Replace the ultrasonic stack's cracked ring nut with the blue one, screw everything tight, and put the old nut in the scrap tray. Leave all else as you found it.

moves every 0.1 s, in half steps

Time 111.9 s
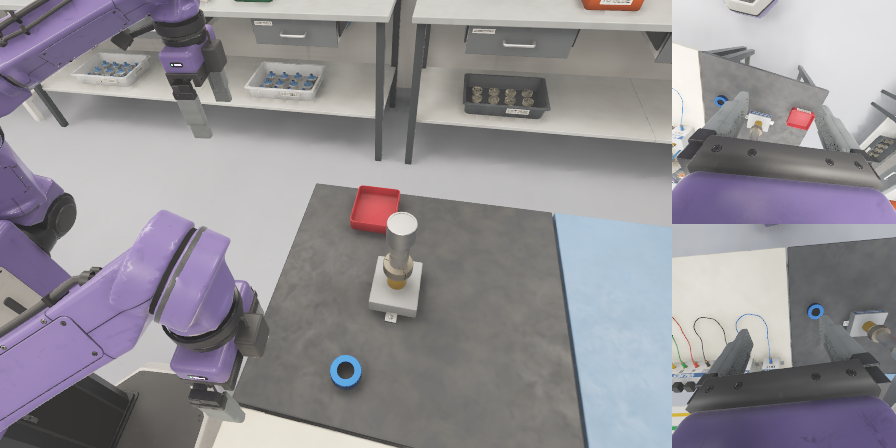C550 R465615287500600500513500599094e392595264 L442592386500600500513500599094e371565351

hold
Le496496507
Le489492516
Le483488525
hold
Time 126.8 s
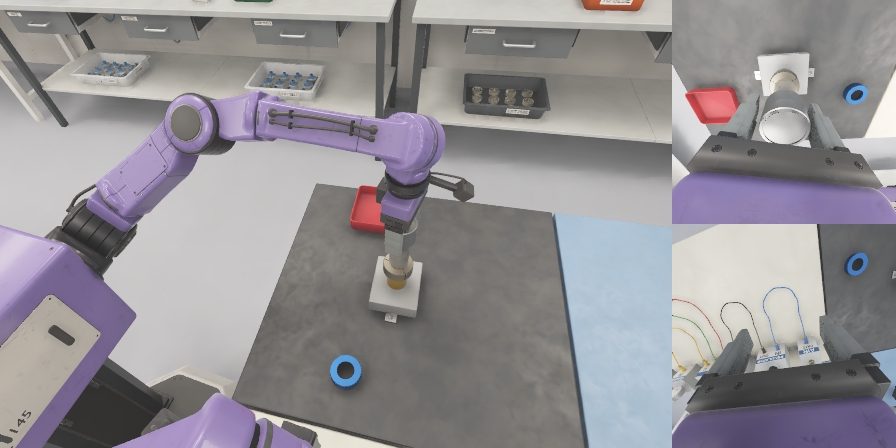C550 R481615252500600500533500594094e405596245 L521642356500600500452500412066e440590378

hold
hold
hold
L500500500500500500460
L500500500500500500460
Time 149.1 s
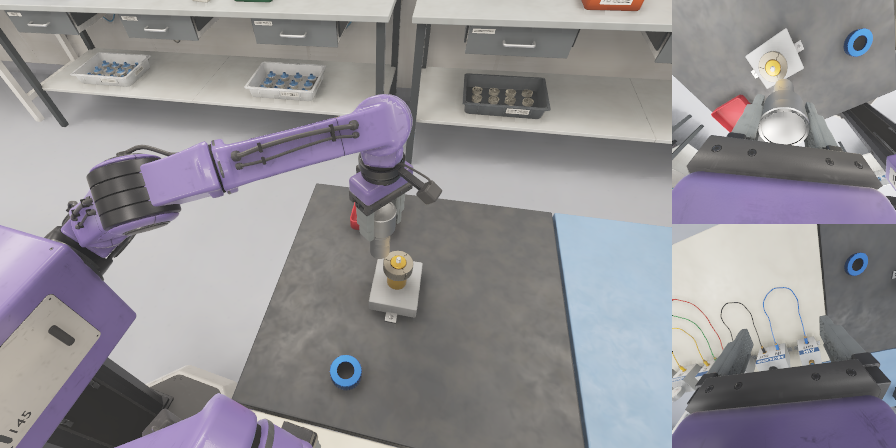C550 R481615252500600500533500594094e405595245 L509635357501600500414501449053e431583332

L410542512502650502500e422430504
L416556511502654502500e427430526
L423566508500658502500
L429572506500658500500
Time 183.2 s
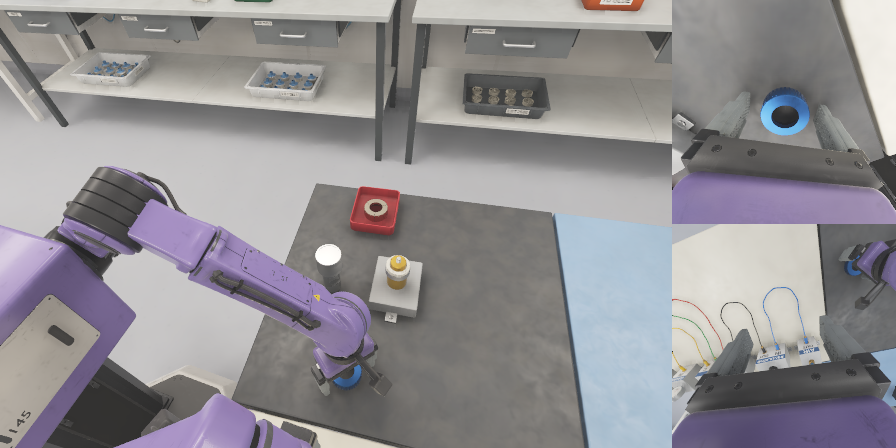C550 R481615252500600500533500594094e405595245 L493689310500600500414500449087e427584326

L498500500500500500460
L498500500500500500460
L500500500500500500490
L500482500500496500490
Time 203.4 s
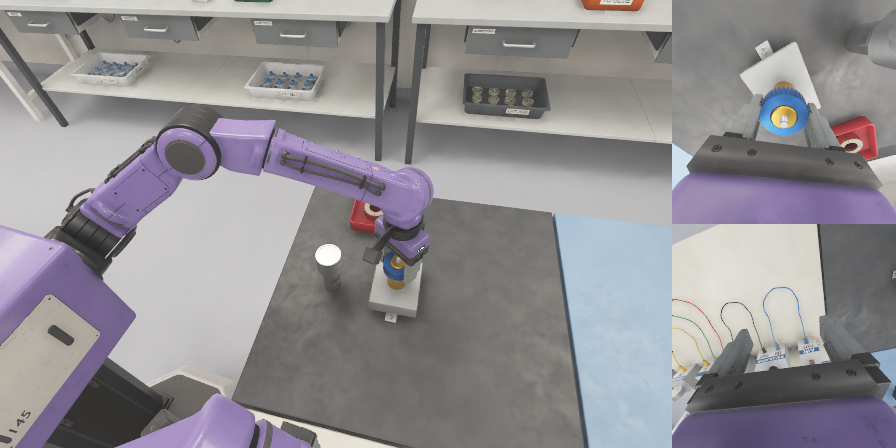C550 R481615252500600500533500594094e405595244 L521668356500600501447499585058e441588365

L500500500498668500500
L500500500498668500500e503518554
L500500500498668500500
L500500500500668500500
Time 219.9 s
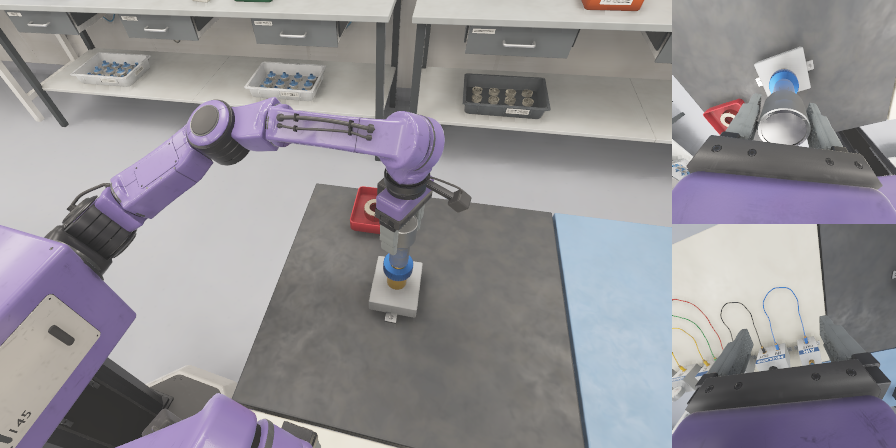C550 R481615252500600500533500594094e405595245 L521642356500600500433500426066e443600385

hold
hold
L500500500500492500500
L500500500500450500500
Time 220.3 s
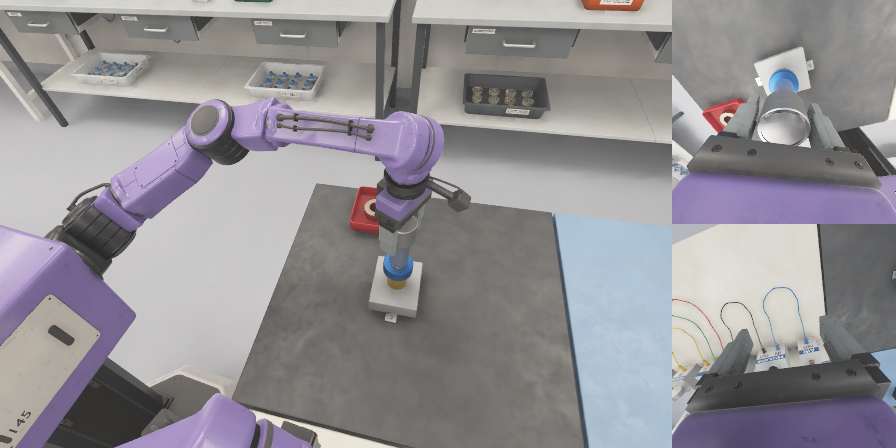C550 R481615252500600500533500594094e405595245 L521642356500600500434500425066e443600385

L498500500500402500500
L498500500500362500500
L498498498500342500500
L500500500500336500500
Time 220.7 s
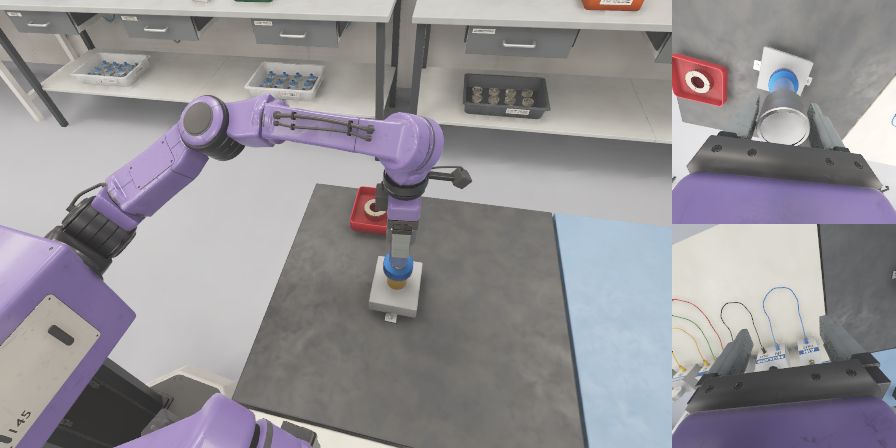C550 R481615252500600500533500594094e405595245 L520642355500600500497500400066e442596384

L500498500500332500500
L500498502500332500500e492474480
L500498500500330500500
L500498500500330500500
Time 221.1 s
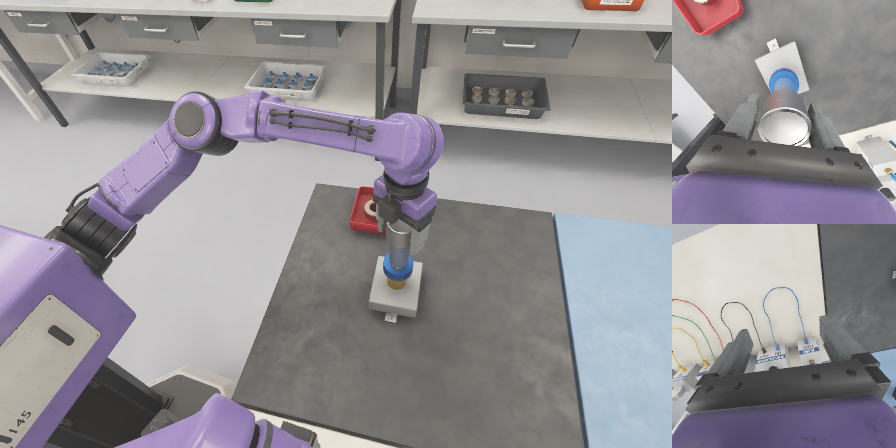C550 R481615252500600500533500594094e405595245 L520642356500600500576500436066e440592380

L500500500500330500500
L500498500500332500500
L500500500500332500500
L500498500500332500500e494480470
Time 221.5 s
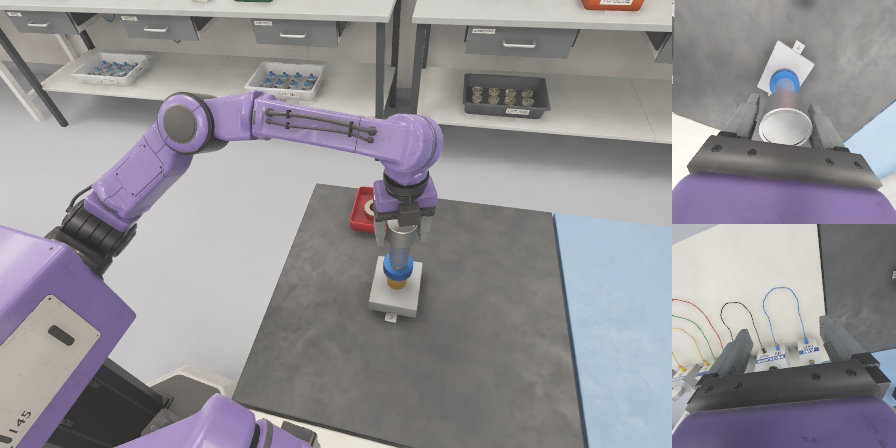C550 R481615252500600500533500594094e405595245 L521642355500600500598500520066e439588376

L500500502500330500500
L500498500500330500500
L500500502500330500500
L500498500500332500500
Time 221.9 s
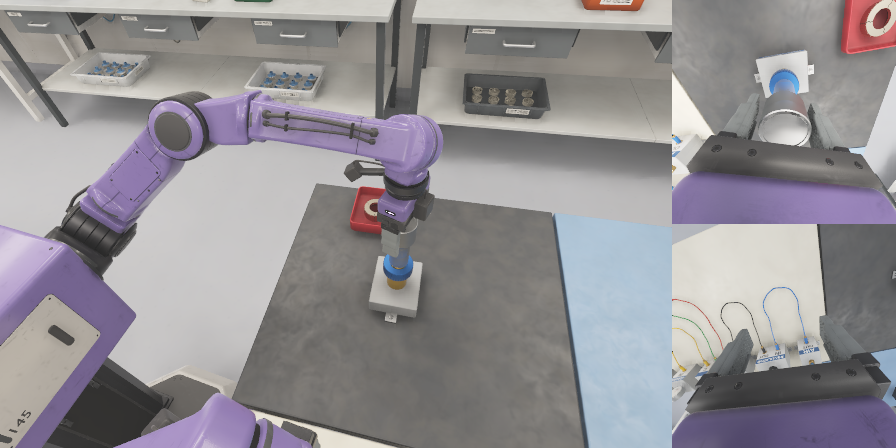C550 R481615252500600500533500594094e405595245 L521642356500600500545500589066e438585370

L500498500500332500500
L500498500500332500500
L500500500500330500500
L500500500500330500500
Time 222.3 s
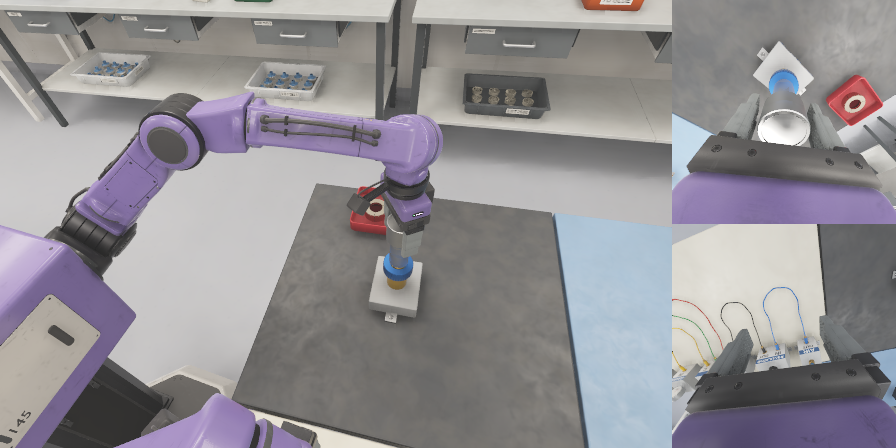C550 R481615252500600500533500594094e405595245 L521642356500600500458500591066e437583364

L500500500500330500500
L500498500500332500500
L500498500500332500500
L500498500500332500500
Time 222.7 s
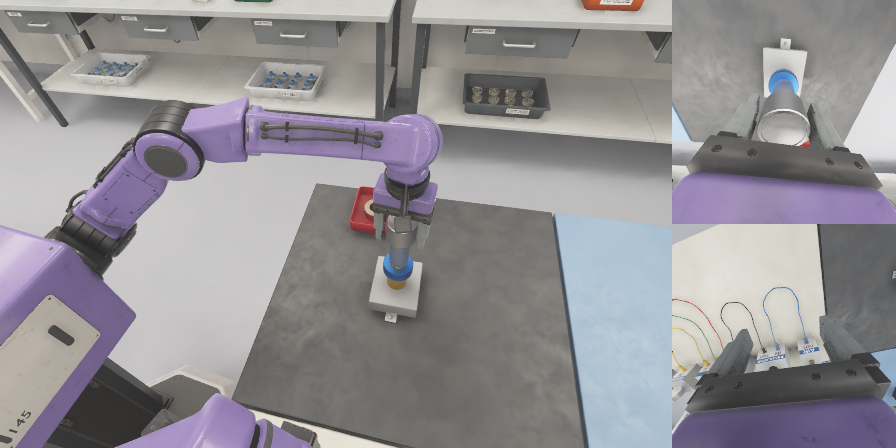C550 R481615252500600500533500594094e405595245 L521642356500600500403500524066e437583358

L500500500500330500500
L500500500500330498500
L500500500500338498500
L498500500500382500500
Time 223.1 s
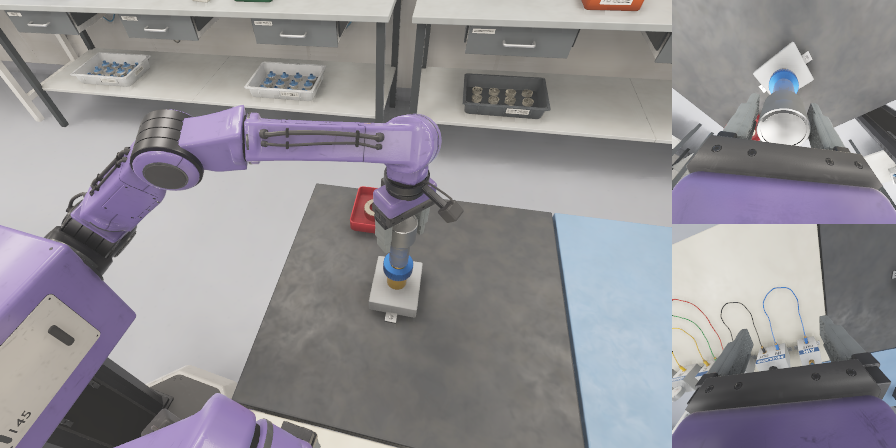C550 R481615252500600500533500594094e405595245 L521642356500600500420500440066e437583353

L498498500500430500500
hold
hold
L500500500
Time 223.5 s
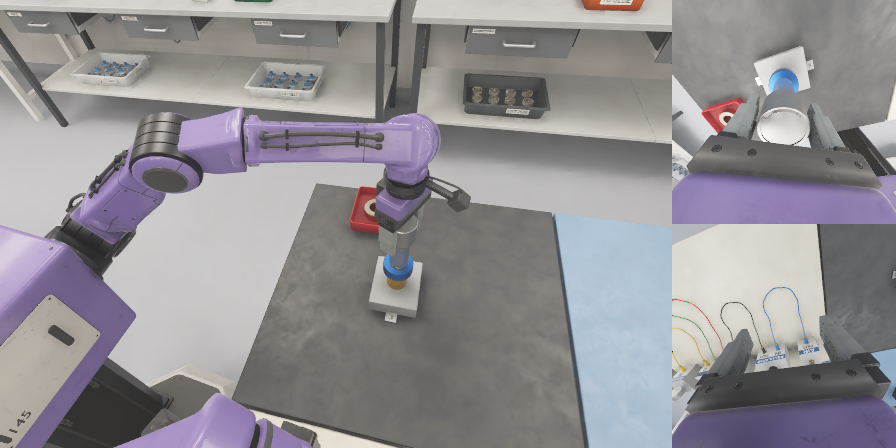C550 R481615252500600500533500594094e405595245 L520642356500600500434500425066e437583351

hold
L500500498500500500460
L500500500500500500460
L500500500500500500460
L498500498500500500490
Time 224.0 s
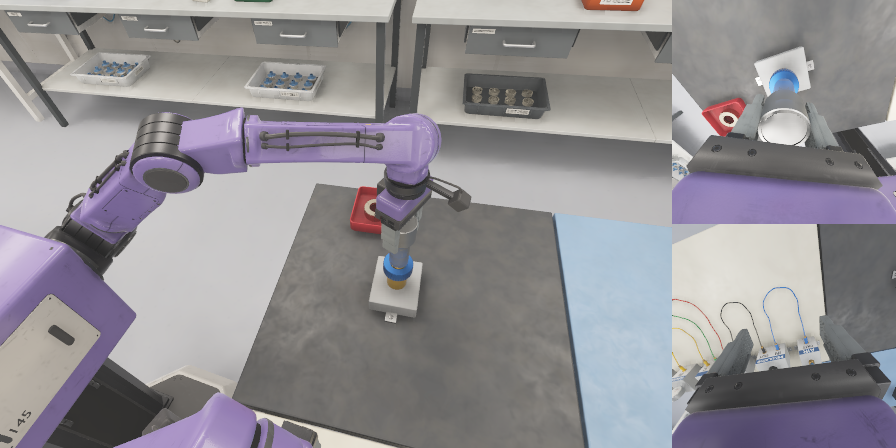C550 R481615252500600500533500594094e405595245 L521642356500600500434500425054e437583351

L498500498500508500490
L498500498500550500490
L498500498500600500500
L498500500500640500500
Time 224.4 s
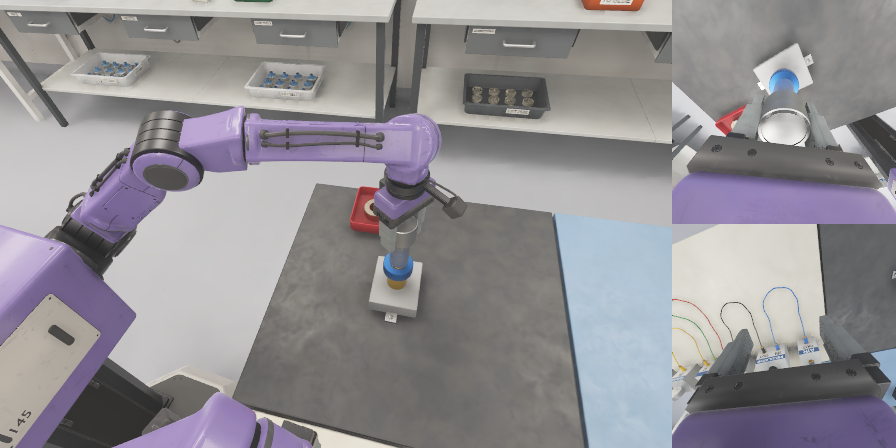C550 R481615252500600500533500594094e405595245 L521642356500600500416500446054e437583352

L498500500500660500500
L498500498500666500500
L498500498500670500500
L498500498500670500500
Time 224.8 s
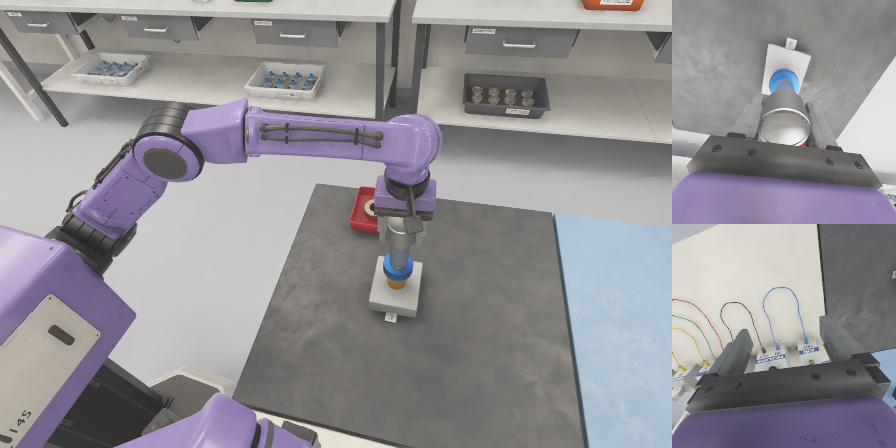C550 R481615252500600500533500594094e405595245 L521642356500600500405500530054e437582357

L498500498500672500500
L498500498500672500500
L496500497500672502500e502506547
L496500499500670502500
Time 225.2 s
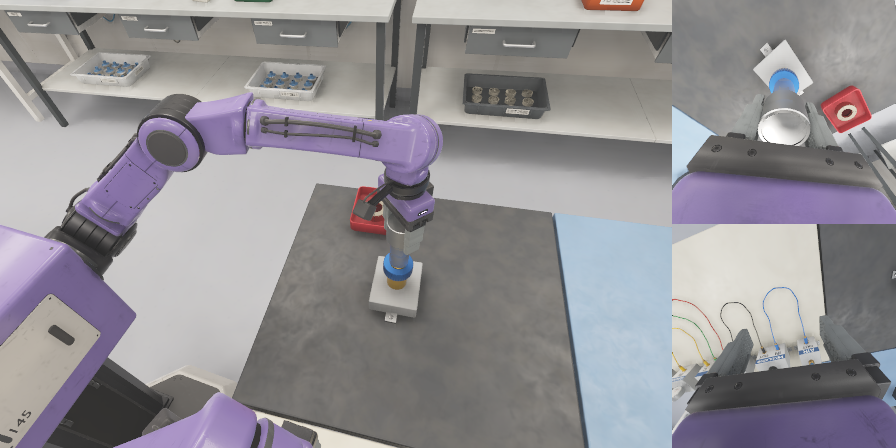C550 R481615252500600500533500594094e405595245 L521642356500600500454500589054e437583363

L496500499500670502500
L496500499500670500500
L496500499500672500500
L498500500500672500500
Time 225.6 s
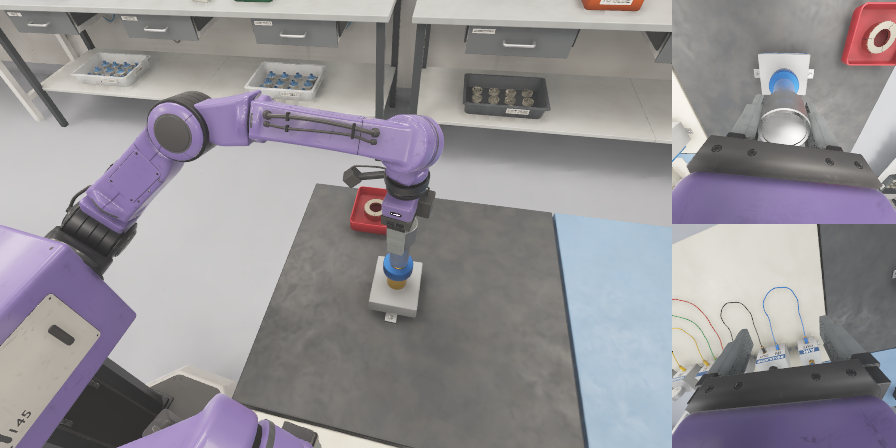C550 R481615252500600500533500594094e405595244 L521643356500600500551500586054e438584369

L498500500500672500500
L498500500500670500500
L498500500500670500500
L498500500500670500500e509528537
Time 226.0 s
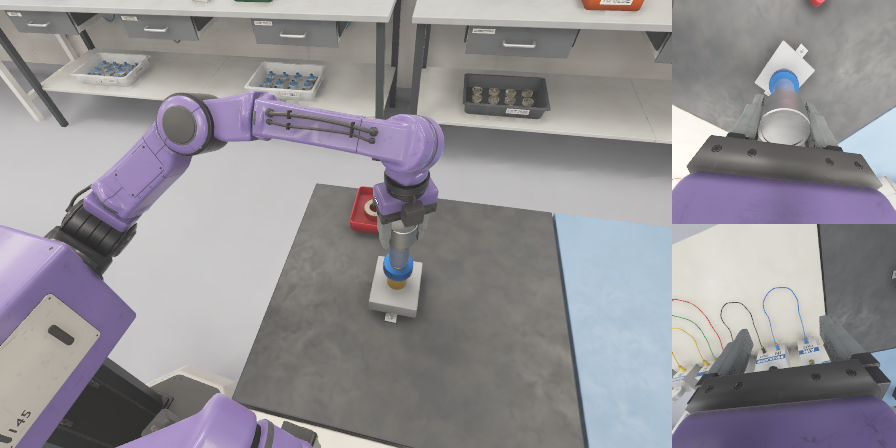C550 R481615252500600500533500594094e405595244 L521643356500600500599500514054e439587375

L498500500500670500500
L498500500500670500500
L498500500500670500500
L498500500500670500500
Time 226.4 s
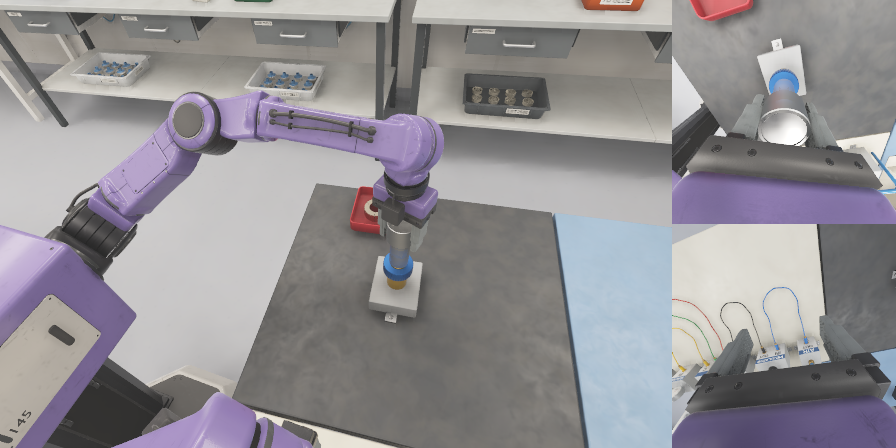C550 R481615252500600500533500594094e405596245 L521643356500600500572500431054e440591379

L498500500500670500500
L498500500500670500500
L498500500500670500500e512532521
Re499496496 L498500500500670500500
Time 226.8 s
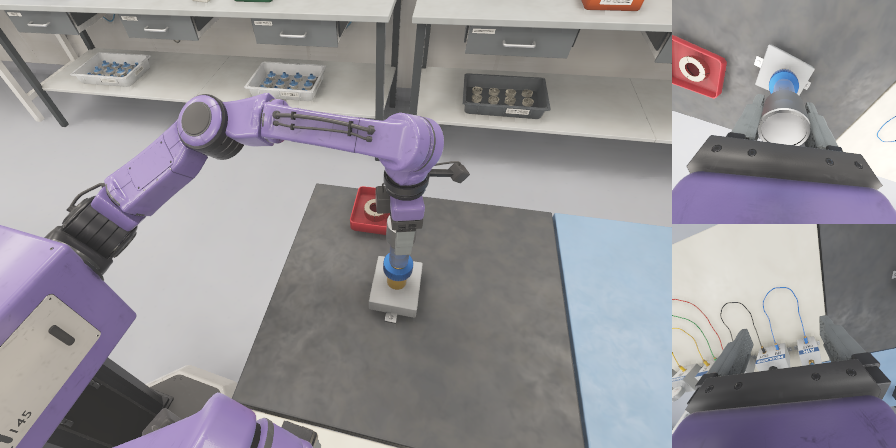C550 R481615252500600500533500594094e405596245 L521643356500600500490500400054e441595383

L498500500500660500500
L498500500500618500500
L498498500500570500500
hold
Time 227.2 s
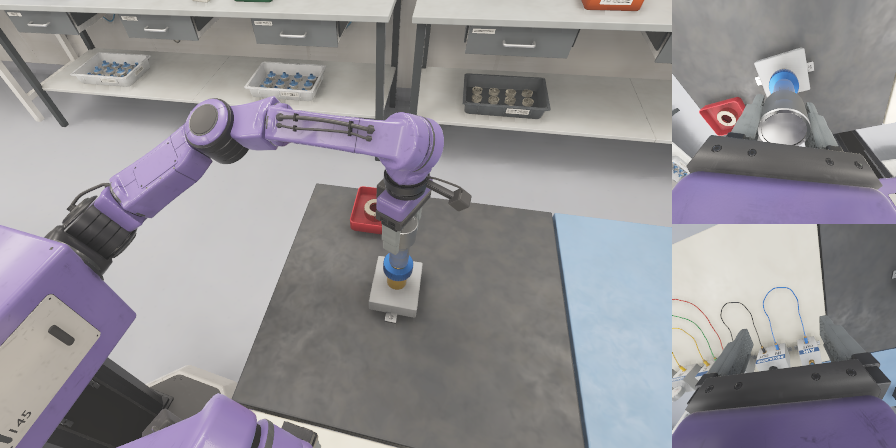C550 R481615252500600500533500594094e405595244 L521643356500600500435500424054e443599385

hold
hold
hold
L498498500500500500512
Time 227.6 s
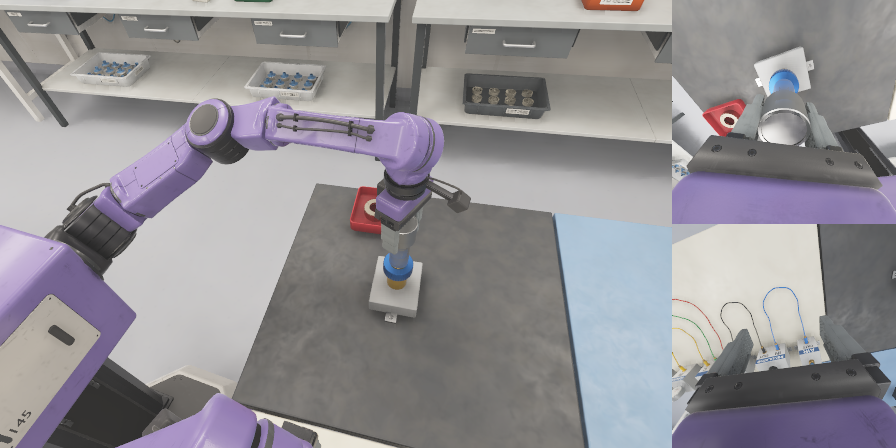C550 R481615252500600500533500594094e405595244 L521643356500600500433500426054e443599385

hold
hold
L500500500
L500502500500492500500
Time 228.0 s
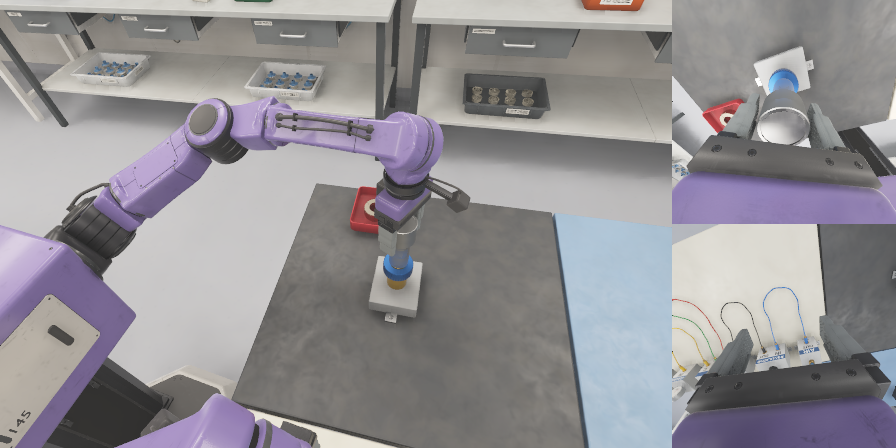C550 R481615252500600500533500594094e405595244 L520643356500600500433500426066e443599385

L500500500500450500500
L500500498500402500500
L500498498500362500500e495480487
L500498498500342500500
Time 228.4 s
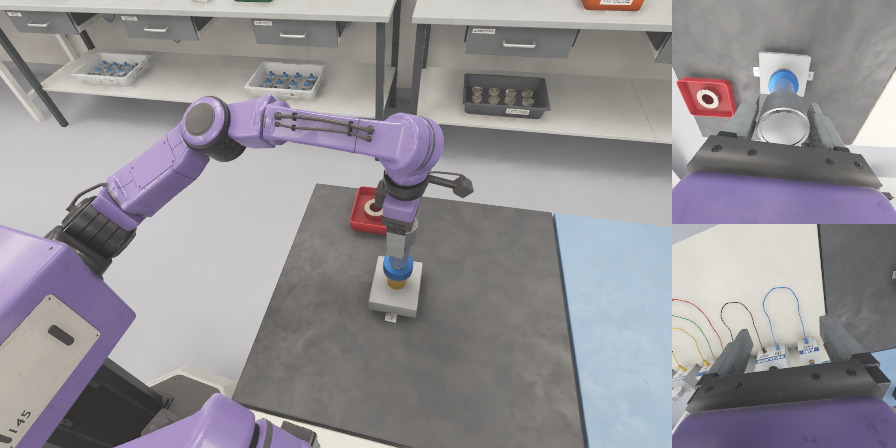C550 R481615252500600500533500594094e405595244 L521643355500600500476500403066e442597384

L500500500500334500500
L500500502500332500500
L500500502500332500500
L500498500500332500500
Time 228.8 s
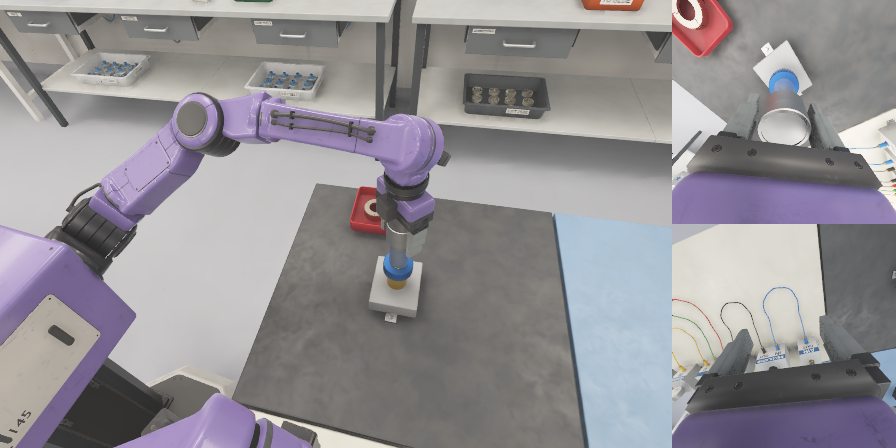C550 R481615252500600500533500594094e405595245 L521643356500600500560500420066e441593381

L500498500500332500500e493476474
Re498498498 L500498500500330500500
L500498500500330500500
L500500500500330500500
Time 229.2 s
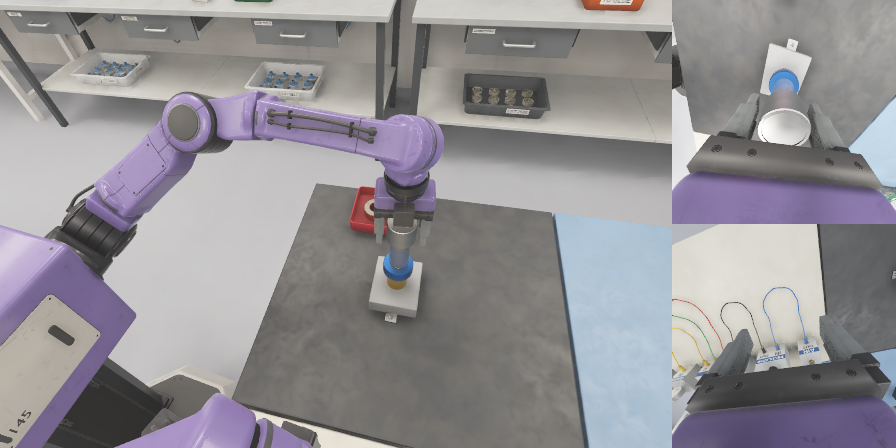C550 R481615252500600500533500594094e405595245 L521643356500600500600500498066e439589377

L500498500500332500500
L500498500500332500500
L500498500500332500500
L500498500500330500500
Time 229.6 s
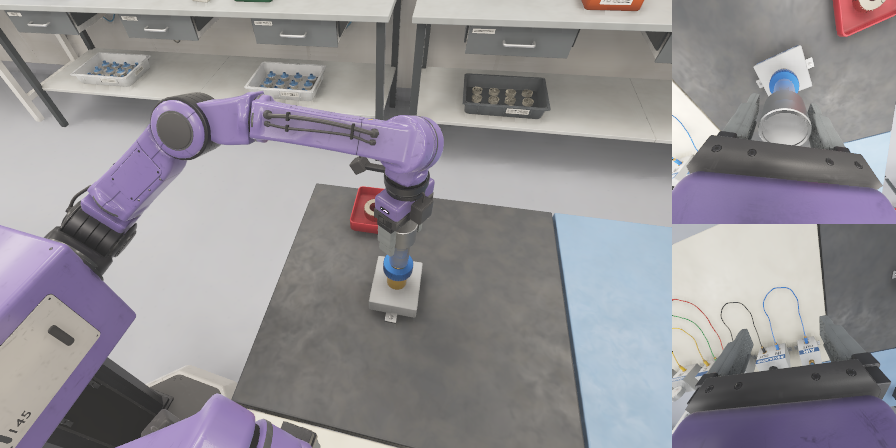C550 R481615252500600500533500594094e405595245 L521643356500600500564500577066e438586371

L500498500500330500500e495488466
L500500500500330500500
L500500500500332500500
L500500500500332500500
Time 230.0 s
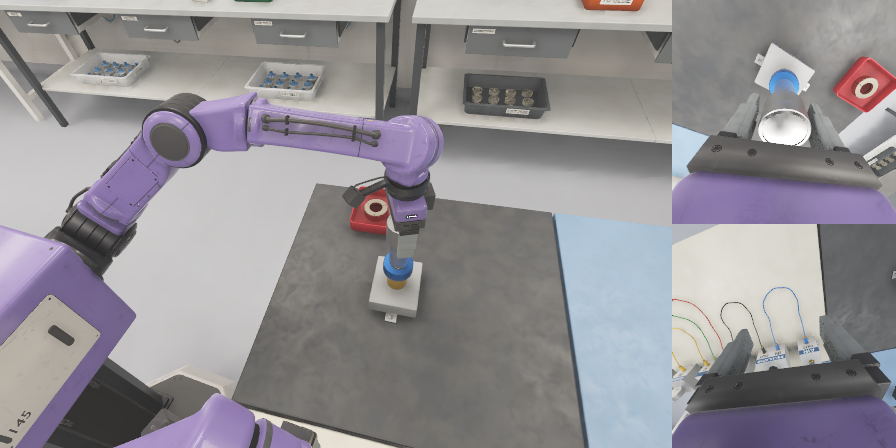C550 R481615252500600500533500594094e405596245 L521643356500600500480500598066e437584366

L500500500500332500500
L500500500500330500500
L500498500500330500500
L500498500500330500500
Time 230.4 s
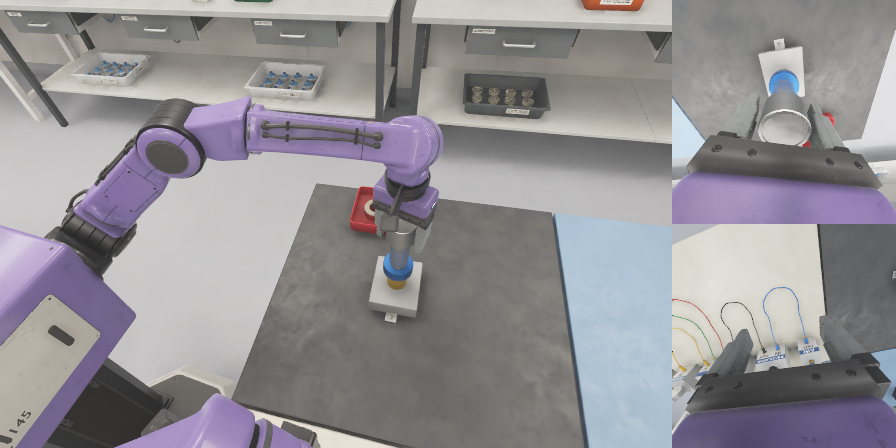C550 R481615252500600500533500594094e405596245 L521643355500600500411500545066e437583360

L500498500500332500500
L500500500500332500500
L500500500500332500500
L500500500500338498500
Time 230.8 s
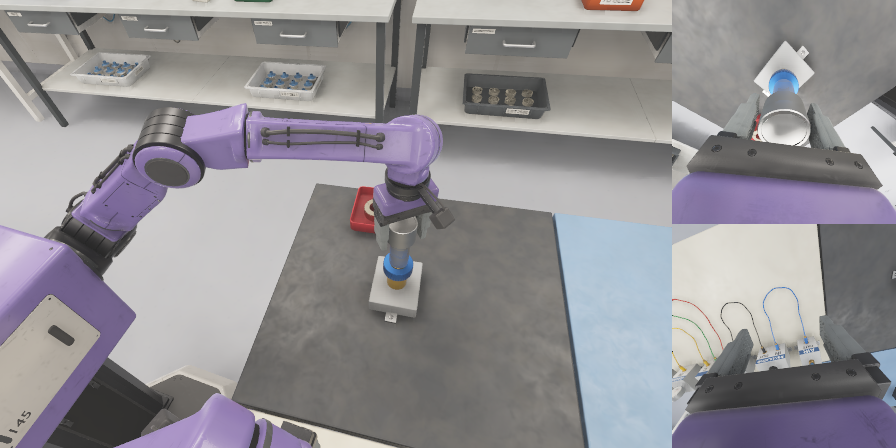C550 R481615252500600500533500594094e405596245 L521643356500600500409499458066e437583354

L500500500500380498500
hold
L500498500500470500500
hold
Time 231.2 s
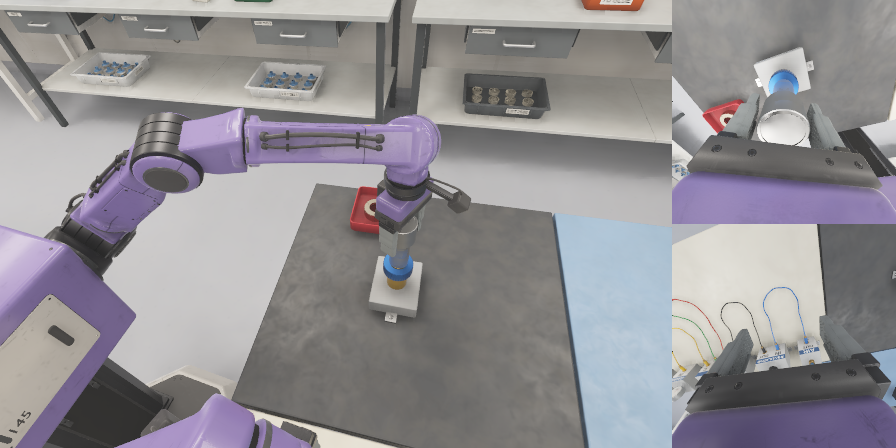C550 R481615252500600500533500594094e405596245 L521643355500600500433500425066e437583352

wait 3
L498500500500500500460
L498500500500500500460
L498500500500500500460
hold
hold
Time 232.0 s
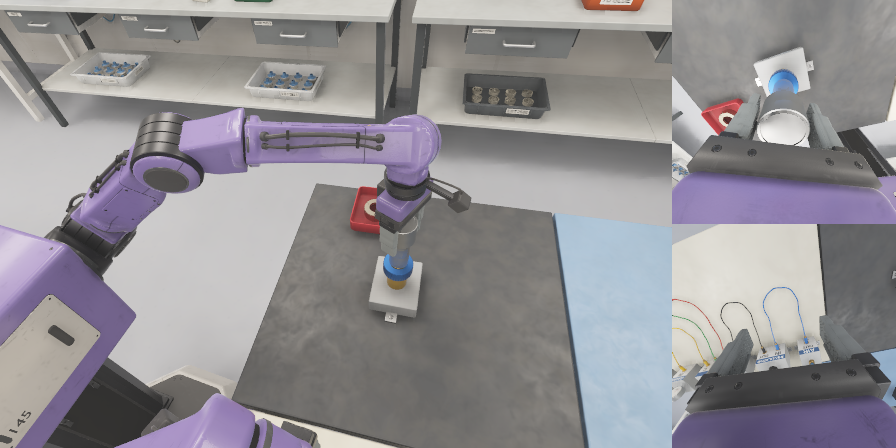C550 R481615252500600500533500594094e405596245 L521643356500600500434500425054e437583352

L500500500500500500460
L500500500500508500490
L500500500500550500490
L500500500500598500490
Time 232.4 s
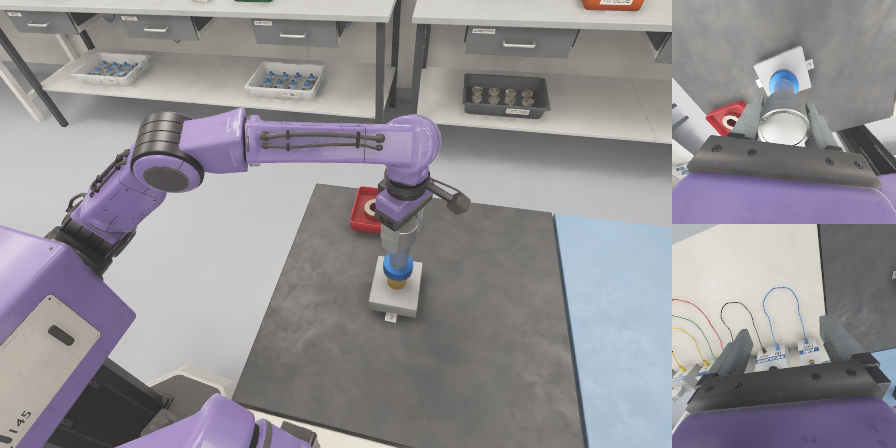C550 R481615252500600500533500594094e405596245 L521643356500600500426500433054e437583352

L500500500500638500500
L500500500500658500500
L500500500500666500500
L500500500500668500500
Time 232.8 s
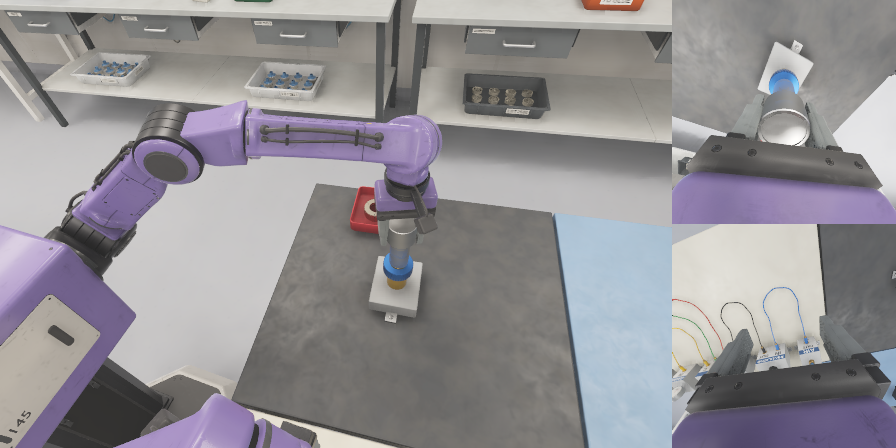C550 R481615252500600500533500594094e405596245 L521643356500600500400500509054e437583356

L500500500500668500500
L500500500500670500500
L500500498500670500500
L500500498500670500500
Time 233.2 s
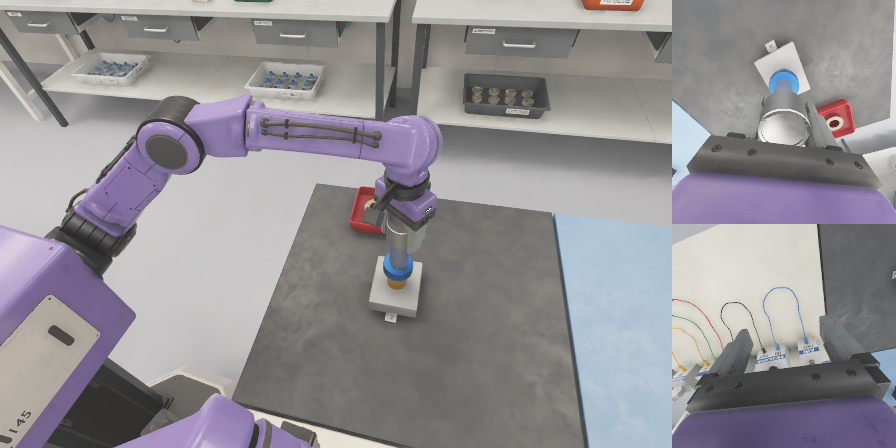C550 R481615252500600500533500594094e405596245 L521643356500600500445500583054e437583361

L500500498500668500500
L500500498500668500500
L500500498500670500500
L500500498500670500500e507516544
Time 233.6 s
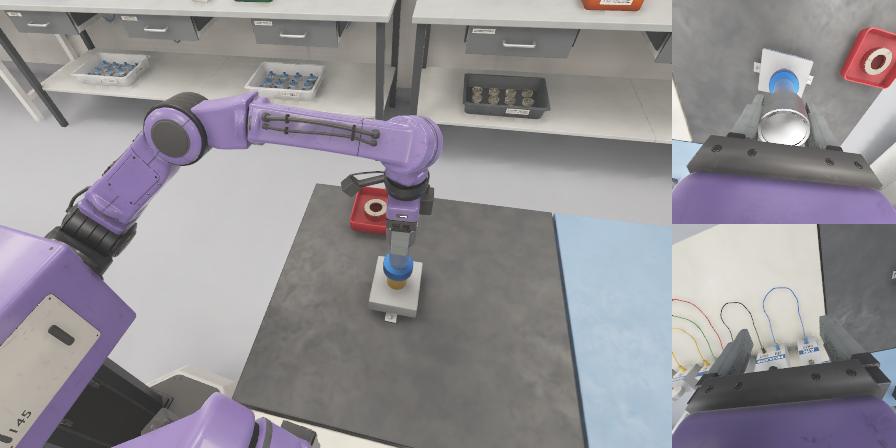C550 R481615252500600500533500594094e405596245 L521643356500600500531500595054e437584367

L500500498500670500500
L500500498500668500500
L500500498500668500500
L500500498500668500500
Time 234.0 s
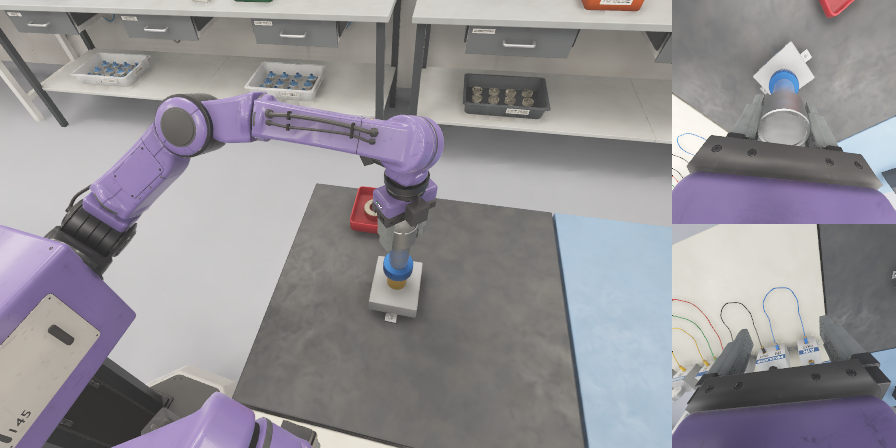C550 R481615252500600500533500594094e405595244 L521643356500600500594500535054e439587373

L500500498500670500500
L500500498500670500500
L500500498500670500500e510530533
L500500498500670500500
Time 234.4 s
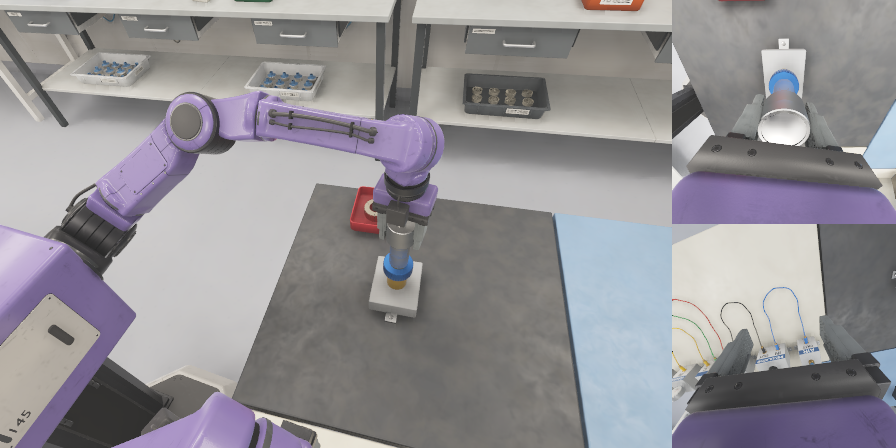C550 R481615252500600500533500594094e405595244 L521643356500600500585500448054e440590378

L500500498500668500500
L500500498500668500500
L498500498500668500500
L498500498500670500500
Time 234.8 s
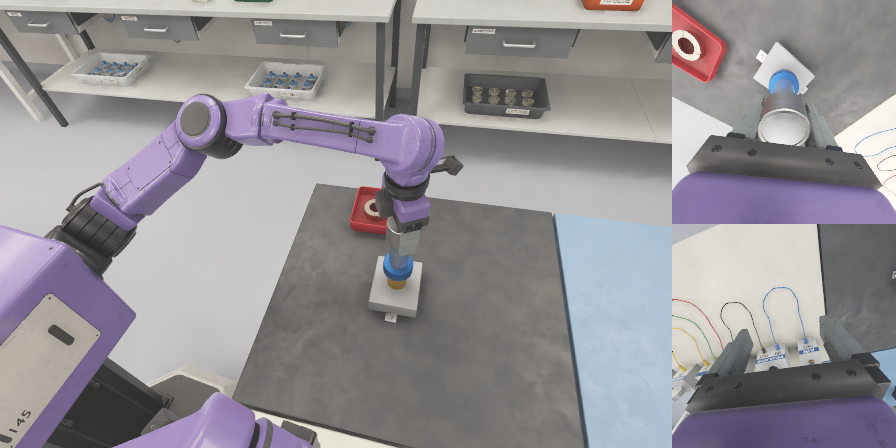C550 R481615252500600500533500594094e405595244 L521643356500600500513500401054e441595382

L498500498500670500500
L500500498500662500500
L500498498500620500500e508526512
hold
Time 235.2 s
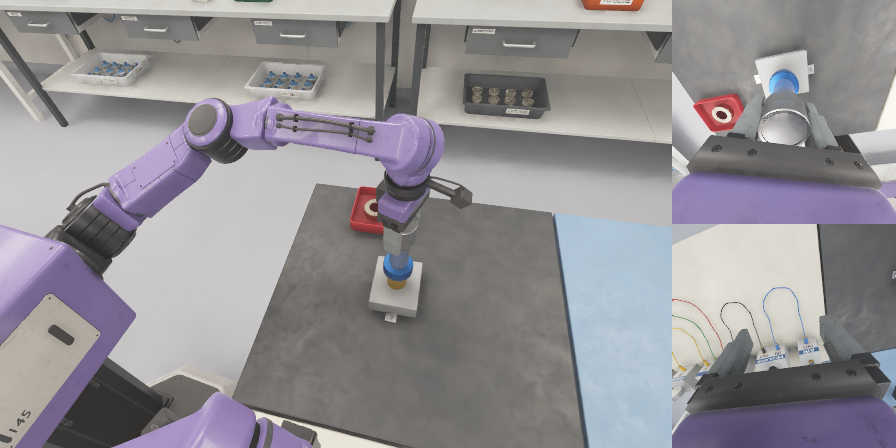C550 R481615252500600500533500594094e405595244 L521643356500600500439500421054e443599384

hold
hold
hold
hold
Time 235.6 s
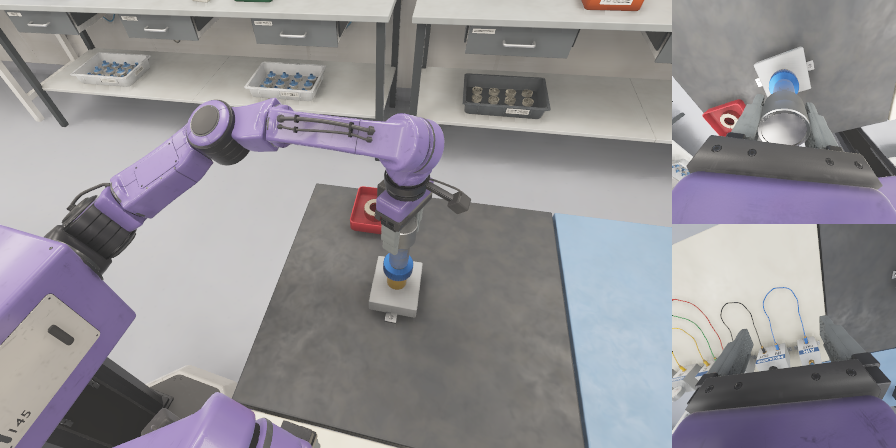C550 R481615252500600500533500594094e405595244 L521643356500600500433500426054e443600385

L500498500500500500512
hold
L498500500500492500500
L498500500500450500500
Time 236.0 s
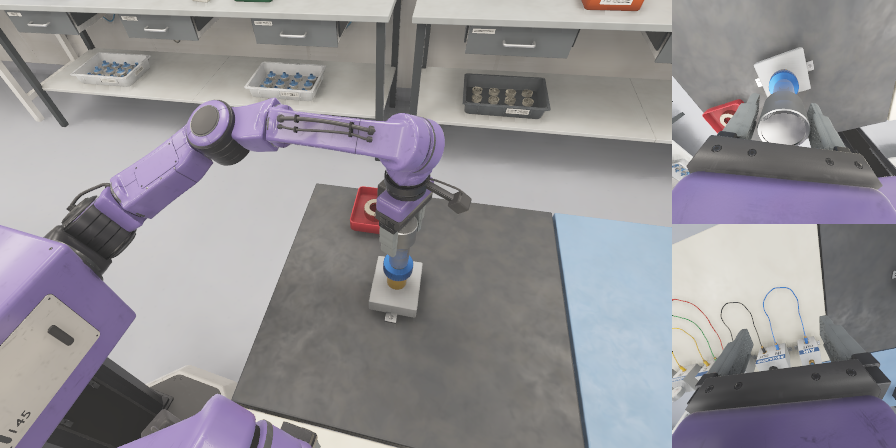C550 R481615252500600500533500594094e405595244 L521643355500600500434500425066e443600385

L498500500500402500500
L500500500500362500500
L500500500500342500500
L500500500500336500500
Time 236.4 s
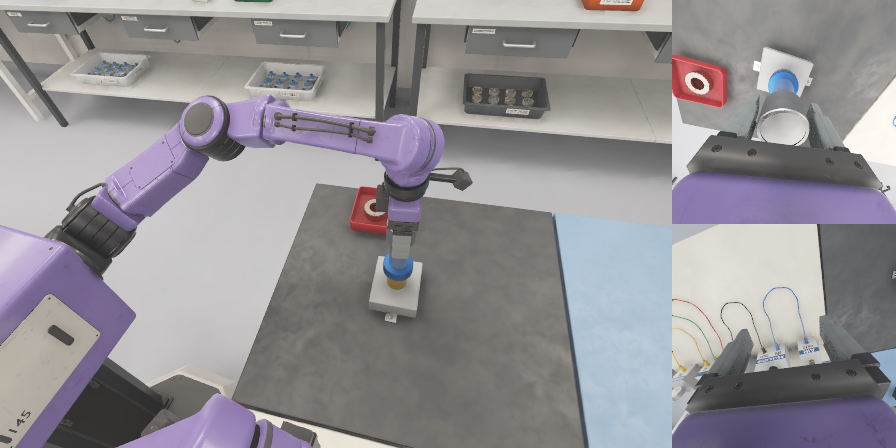C550 R481615252500600500533500594094e405595244 L521643355500600500497500400066e442597383

L500498500500334500500
L500498500500332500500e492476478
Re501502504 L500498500500332500500
L500498500500332500500
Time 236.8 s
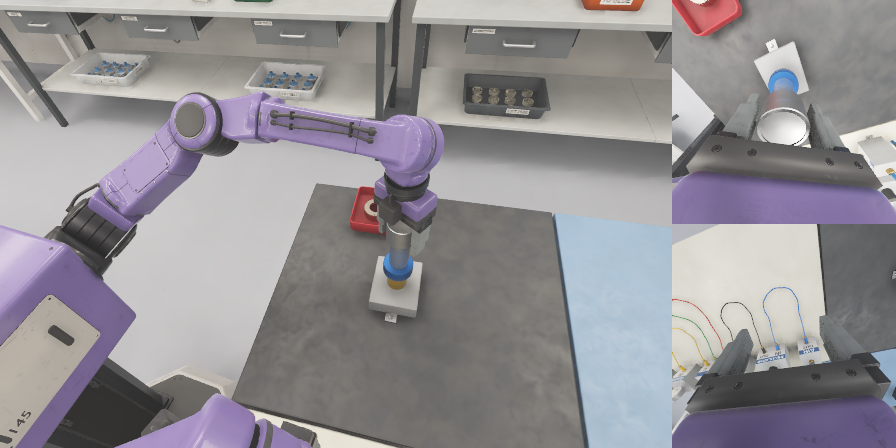C550 R481615252500600500533500594094e405595245 L521643355500600500576500435066e440592380

L500500500500332500500
L500500500500332500500
L500500500500332500500
L500498500500332500500
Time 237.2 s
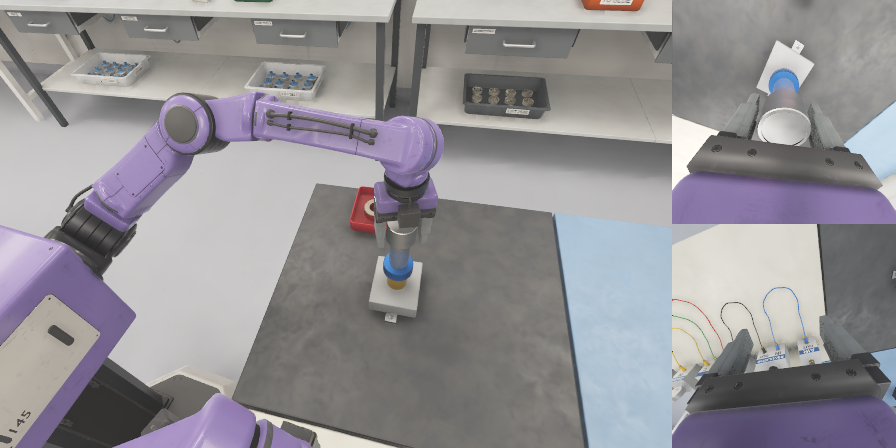C550 R481615252500600500533500594094e405595245 L521643355500600500598500518066e439588376

L500498502500332500500
L500498502500332500500e494484468
L500498500500332500500
L500498500500332500500
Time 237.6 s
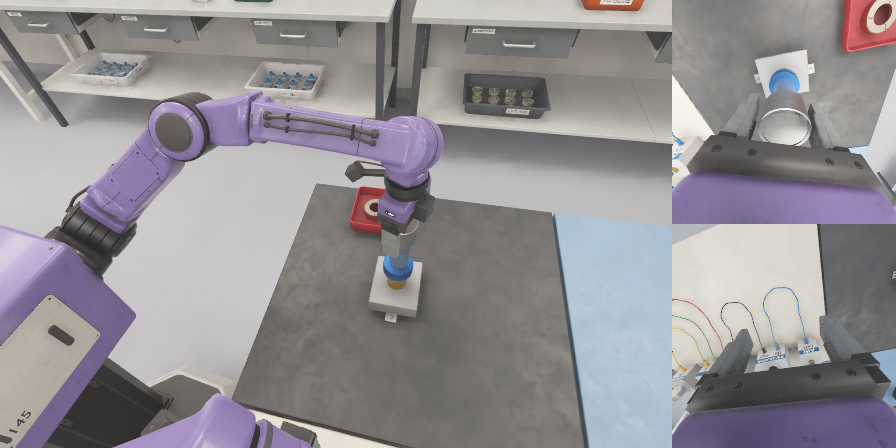C550 R481615252500600500533500594094e405595245 L521643356500600500547500588066e438585370

L500500500500334500500
L500500500500334500500
L500500500500332500500
L500498500500332500500
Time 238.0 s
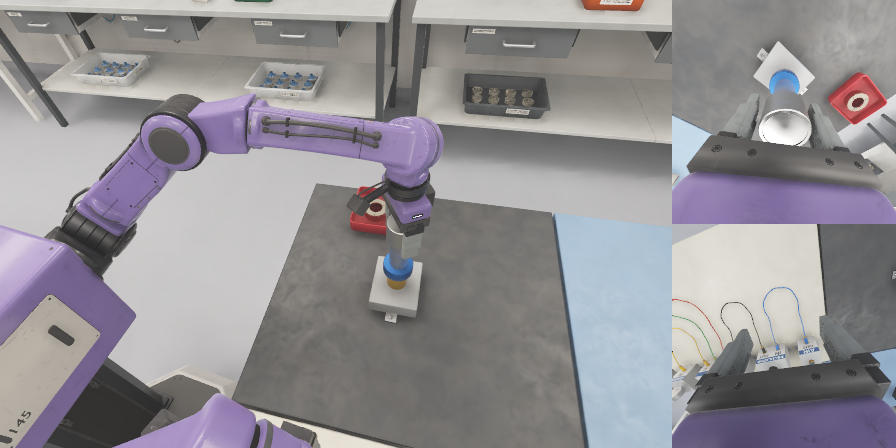C550 R481615252500600500533500594094e405595245 L521643356500600500461500592066e437583364

L500498500500332500500
L500498500500332500500
L498500500500332500500
L498500500500332500500
